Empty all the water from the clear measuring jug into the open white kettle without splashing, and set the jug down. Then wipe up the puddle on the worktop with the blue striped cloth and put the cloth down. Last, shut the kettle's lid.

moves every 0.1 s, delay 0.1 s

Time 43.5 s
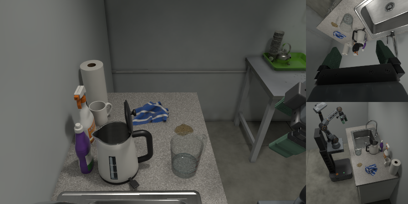C535 R561580344471590533461520410094e644574361

hold
R500497500
R500490500e500491500
R500482500e500482500
R500477500e500477500
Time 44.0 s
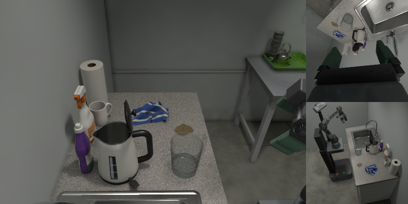C535 R561577343471590533461520410094e643573361

R500476500e499478500
R500479500e500479500
R500486500e502482501
hold
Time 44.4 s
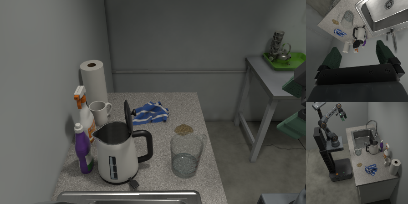C535 R562568343471590533461520410094e643563361

hold
hold
hold
hold
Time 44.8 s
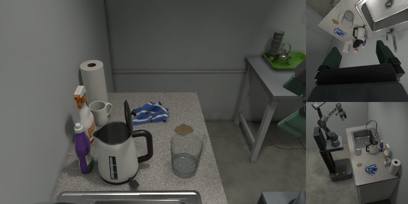C535 R562567343471590533461520410094e644561361

R497502503500505499460
R493505506499511499460
R488510511499519498460
R485514516498527497460
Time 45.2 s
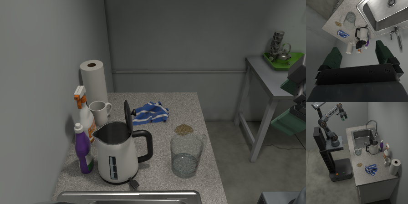C535 R560569345476591535451520415087e642560359

R481519521498534496460
R479522524498539495460
R478524527499541496500
R478525529500542496500
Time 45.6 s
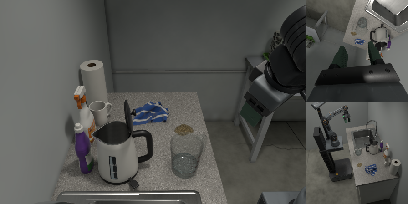C535 R552577355502593537417522449051e632557352

R480526531501541497500
R480528532501541497500
R482528533502541497500
R484529535503541497500
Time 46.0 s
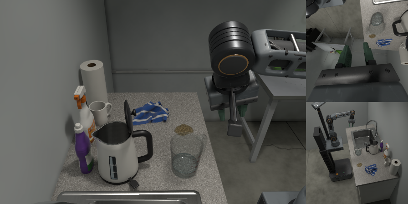C535 R543589368528592528404527507034e615556349

R486531537504541496500
R487532538505541496500
R489533540506541496500
R491534541507541496500
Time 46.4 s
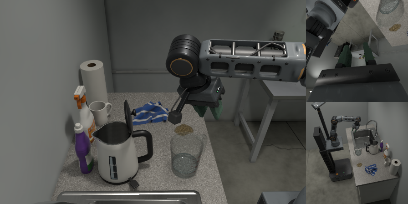C535 R537602384546588510428530562034e598559354

R494535542507541495500
R496537542507540494500
R498539542506539493500
R500540542506538493500
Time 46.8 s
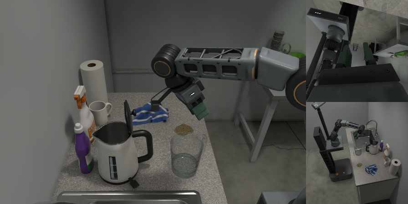C535 R535616400553584491472528592034e584567366

R503542540506537492500
R505544538505536491500
R507547534503534490500
R508549530502531490500
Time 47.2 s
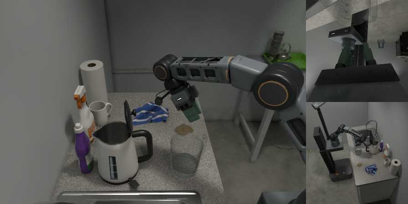C535 R536636419551579465534519592034e576578382

R509551525501528489500
R510552521500526488500
R509549515499521489500
R508543511499517491500
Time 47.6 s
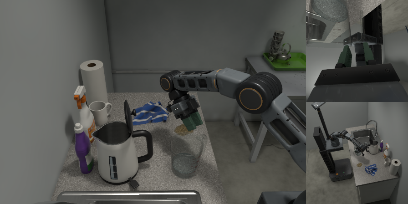C535 R540658429545570445571510570034e573593397

R506531506500511493500
R504520503500507495500
R502509501
hold
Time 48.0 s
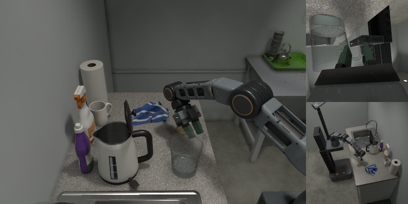C535 R542670432542565437581503558034e572604403

R500500500
R500500500
hold
R502502499498500499500
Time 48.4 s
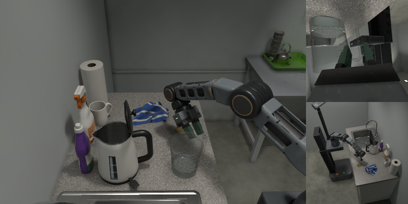C535 R542670432542566437581503558034e572604403

R503505498497501498500
R506509495495501497500
R508511493494501496500
R509512490493501495500
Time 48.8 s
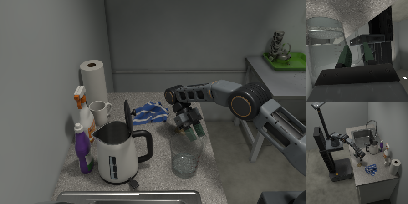C535 R544673430544561434582504557034e572606404

R509510488494500495500
R509508487494500496500
R509507488495500497500
R507506491497500498500
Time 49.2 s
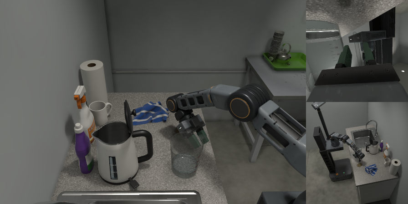C535 R548677425547551428582503556034e572608405

R504503494498500498500
R501501497
hold
hold
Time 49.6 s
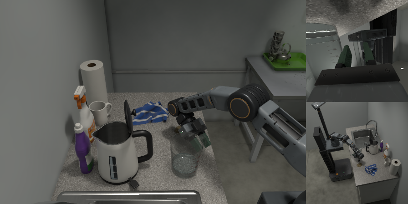C535 R550678423548548427583503556034e571608405

hold
R500500500500500500466
hold
hold
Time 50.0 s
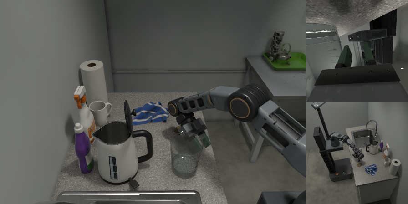C535 R550678423548548427583503556034e571608405

hold
hold
hold
hold
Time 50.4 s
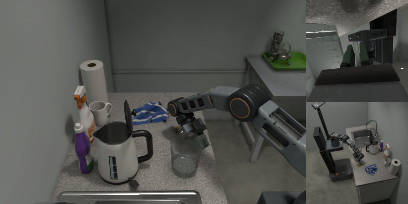C535 R550678423548548427583503556012e571608405

hold
hold
hold
hold
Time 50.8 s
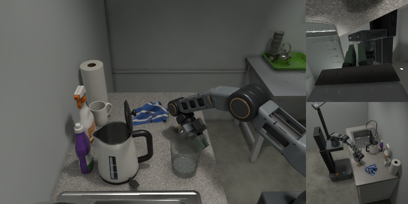C535 R550678423548548427582504556010e572608405

hold
R500497500
R500494499
R498490495500501500500
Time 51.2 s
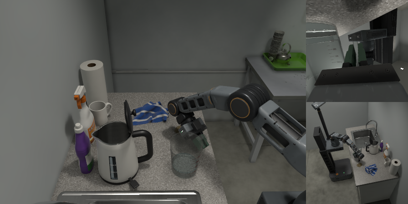C535 R550678423548548427583504556010e572608405

R495486490499503501500
R491482483499506501500
R488479476499509501500
R485478469499511501500
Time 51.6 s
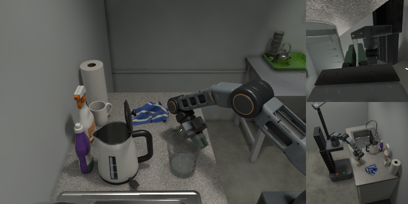C535 R547672418544548424586502551010e572603402

R481478463499513502500
R478479459500515502500
R477479459500517501500
R476479459499517501500
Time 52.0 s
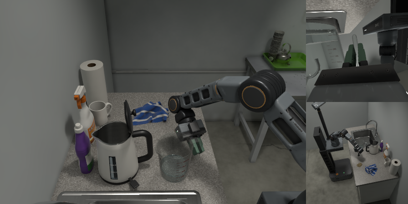C535 R539663402528549418594502533010e574591395

R475479460499517501500
R474479460499517501500
R473479461499518501500
R471480462499519499500
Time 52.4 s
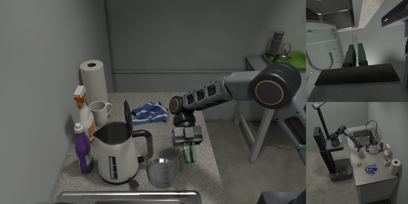C535 R528655385507549413600502508010e576580385

R470480464499519498500
R469481466499519497500
R469482468499520496500
R469484471498521495500
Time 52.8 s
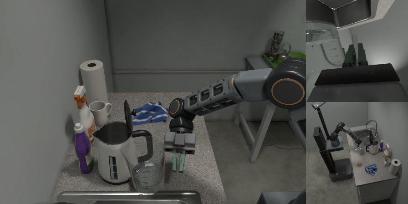C535 R515647370485549414598496480010e579573376

R468485475497521494500
R468485478497521494500
R469486481497521494500
R470487484496520495500
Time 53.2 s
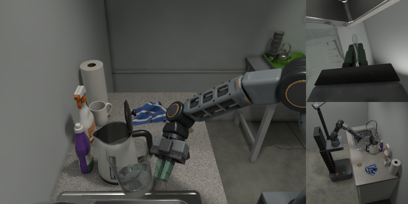C535 R502641359465548420586484452010e582569368

R469489487495520495500
R469489491494521494500
R470489493494521495500
R471489496494520496500
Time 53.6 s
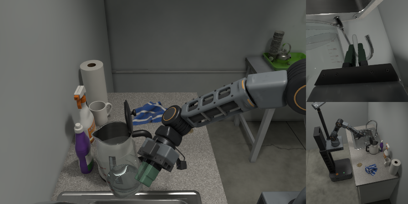C535 R490637354447547429566471431010e582567364

R472489498493520496500
R472489501492520496500
R473489502492520496500
R474488505492519497500
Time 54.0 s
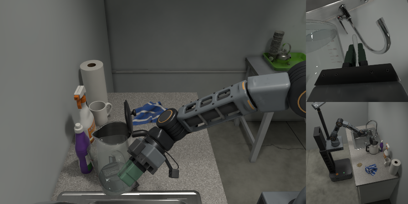C535 R478633353432544442542458419010e582567361

R476488506492518498500
R480490507493516498500
R484491506495513499500
R489493505496509500500
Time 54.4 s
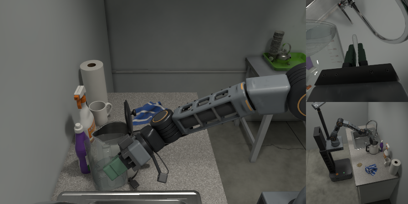C535 R468629355421541455519446418010e580567359

R494495504498505500500
R497497502499503500500
hold
R501499500501500501500
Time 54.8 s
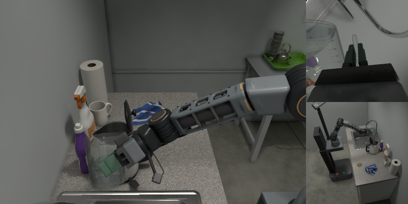C535 R466628357418540460512443419010e580568359

hold
hold
R498497501500501500500
R495495503499504500500
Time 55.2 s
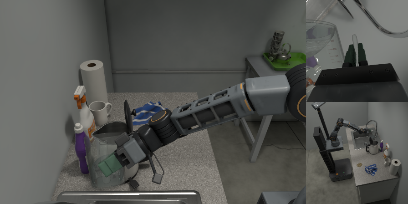C535 R466628357417539460513443419010e580568359

R492492506496507500500
R489489508493509501500
R485485510491511501500
R483484512490512501500
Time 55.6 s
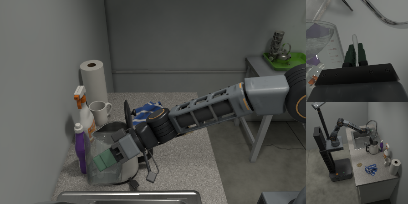C535 R462624360413536466504436423010e579568358

R484483513490512502500
R486484513490512502500
R489486511491510502500
R491488510493507502500
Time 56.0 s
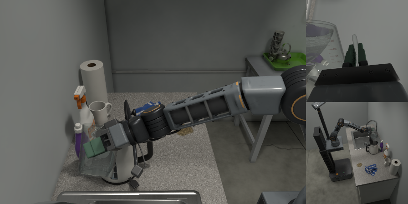C535 R455618365408530476493425434010e577569359

R494491509495505502500
R495492508496505501500
R496493506496504501500
R496494505496503501500
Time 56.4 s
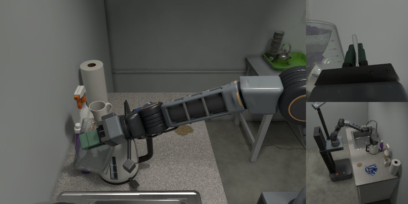C535 R452614368405526481489419442010e576570359

R497495506496503501500
R497494507496504502500
R497493507496504502500
R497494507496504501500
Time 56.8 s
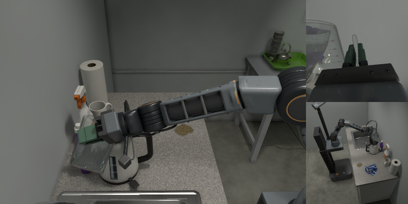C535 R451613371404524483488416447010e576570359

R498494507496503501500
R498494506497503501500
R498493506497503502500
R498493506496503502500
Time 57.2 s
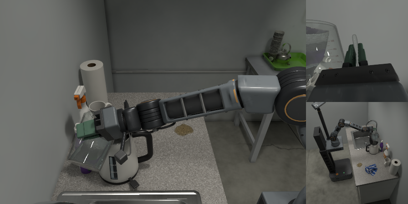C535 R449610374403521487487412454010e575571360

R499494507496503501500
R499495507496503501500
R499494507496503502500
R498494507496503502500
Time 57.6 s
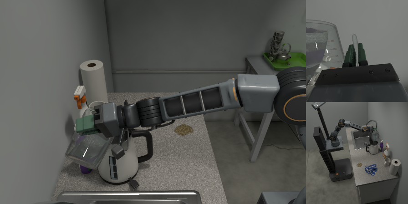C535 R449608376402518490487409460010e575571360

R499494506496503501500
R499495506496503501500
R499494507496503502500
R499495507496503502500
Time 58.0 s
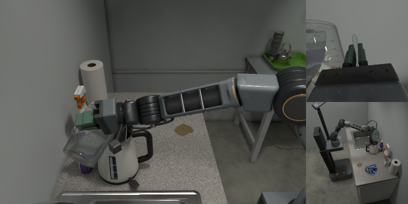C535 R448606379401516493487406467010e575571361

R499495507496503502500
R500495507496503502500
R500495507496503501500
R500495507496503501500
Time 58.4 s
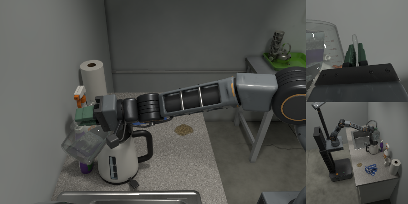C535 R447604382401513497489404474010e575571361

R499495507496503502500
R499496507496503502500
R500496507496502502500
R501495507496502502500
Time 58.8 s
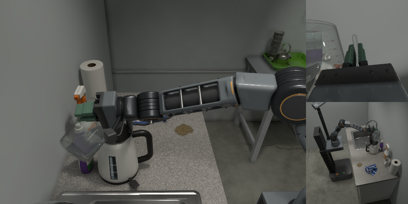C535 R447603385401510500490402480010e574572362

R500495507496503502500
R500496507496503502500
R500497507496502502500
R500496507496502502500
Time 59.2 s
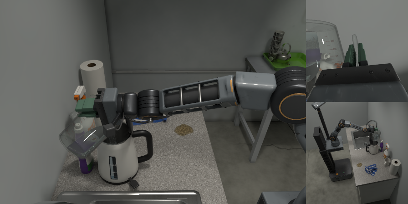C535 R447601388400508503492401487010e574572362

R500496507496503502500
R501496507496503502500
R501496507496502502500
R501496507496502502500
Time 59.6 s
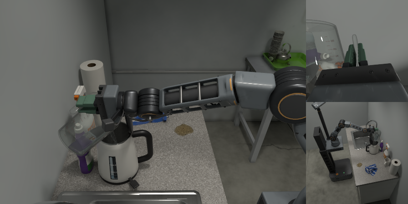C535 R447600391400505506494400492010e574572363

R500497508496503502500
R500497508496503502500
R501497509495503502500
R502496509494503503500
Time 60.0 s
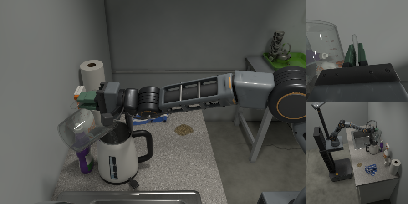C535 R447599395401503510497400499010e574572364

R502496510494503503500
R502496511494503503500
R502496512494503503500
R502497510494503503500
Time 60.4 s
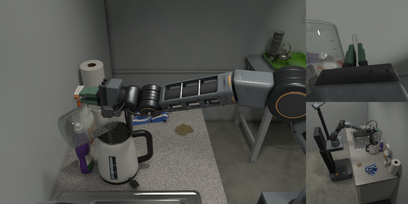C535 R448597399401500514502400508009e574572364

R501498507496503502500
R501498505497502501500
hold
hold
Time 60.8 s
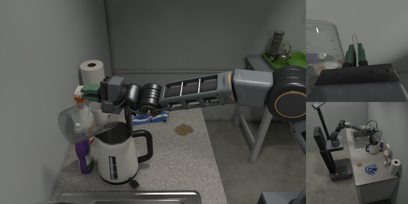C535 R449596402402498518504401514009e574573365

hold
hold
hold
R499501495503498499500
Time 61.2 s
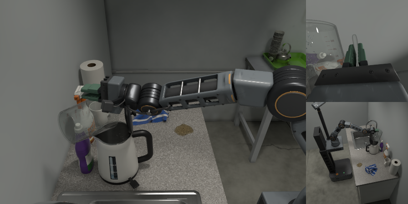C535 R449596402402498518504401514009e574573365

R498504488507496497500
R498507478512493495500
R498510470517490493500
R499515462521487491500
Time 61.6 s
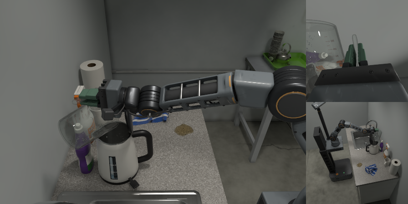C535 R448599395401502510498400501009e574572364

R501520458524486490500
R505523458526484490500
R509525459526482491500
R514527462526481492500
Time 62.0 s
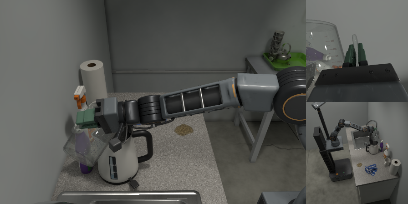C535 R449607378402516492488407464009e575571361

R518529464525480493500
R523530468524479495500
R528530471523478497500
R533530474522477498500
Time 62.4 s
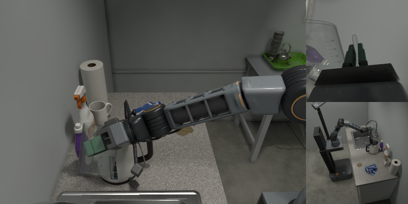C535 R457620364409531472496428431009e577569359

R538530475520476500500
R543530478518475502500
R548531482517475503500
R553532490516476505500
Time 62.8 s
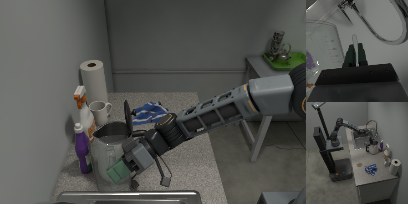C535 R474633353422541453524451417009e582567358

R557533497515476507500
R557533506513477508500
R555532514512478508500
R553530523511479508500
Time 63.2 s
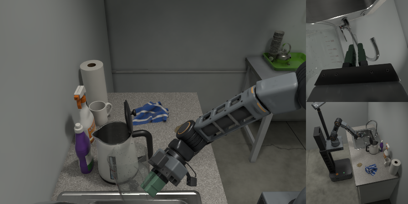C535 R497646353436546438556472422009e586565361

R551528531510479509500
R548525538508480509500
R545521543507481509500
R543516548506483509500
